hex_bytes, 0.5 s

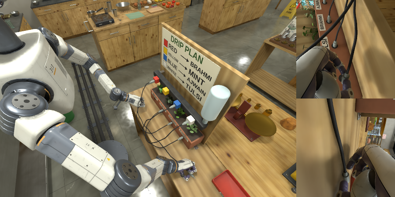R 197 882 160, 55 65 -53, 70 0 72, 14, tips 17 28 106, 17 69 108, 6 43 73, -9 40 62, -21 39 57. L -87 828 649, 52 64 56, -73 0 68, 3, tips 18 -33 106, 18 -58 108, 7 -46 63, -10 -44 55, -22 -42 51. Base. Camera 885, -4 77 64, 100 5 0

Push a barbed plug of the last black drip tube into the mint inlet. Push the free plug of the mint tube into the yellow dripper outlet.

7ED7FE807800800800DE680080080080F7E88008008008007F77FE8387F7803818800800800800800800FFF800800800800800800800800800800800800800800800800800800
